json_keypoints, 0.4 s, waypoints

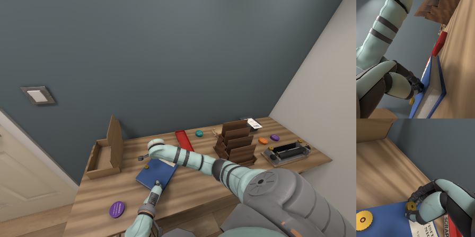R 505 -218 47, 0 0 -100, 91 -42 0, 15, tips 12 24 104, 21 51 106, 6 52 105. L 353 -143 40, 63 -29 -72, -33 73 -59, 0, tips 10 -39 103, 18 -41 105, 3 -42 106. Base. Camera 107 -53 645, 62 -49 -61, -59 -81 5
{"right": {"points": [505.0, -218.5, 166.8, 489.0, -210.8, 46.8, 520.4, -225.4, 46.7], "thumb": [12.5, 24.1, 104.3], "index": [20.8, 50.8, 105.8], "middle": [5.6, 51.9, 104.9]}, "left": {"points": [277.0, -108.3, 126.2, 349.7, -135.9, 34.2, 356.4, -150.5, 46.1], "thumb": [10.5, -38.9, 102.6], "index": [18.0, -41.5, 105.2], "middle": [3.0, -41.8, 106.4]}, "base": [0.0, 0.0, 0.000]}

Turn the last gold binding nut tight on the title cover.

{"right": {"points": [507.0, -217.9, 167.5, 503.3, -208.2, 47.6, 510.1, -227.5, 47.5], "thumb": [14.7, 40.6, 99.3], "index": [18.8, 42.4, 102.8], "middle": [5.5, 46.7, 102.5]}, "left": {"points": [278.4, -107.7, 122.2, 350.8, -134.6, 29.8, 357.5, -149.3, 41.5], "thumb": [13.0, -40.8, 102.3], "index": [17.3, -35.3, 103.1], "middle": [3.8, -37.0, 103.7]}, "base": [-0.1, -0.1, 0.000]}
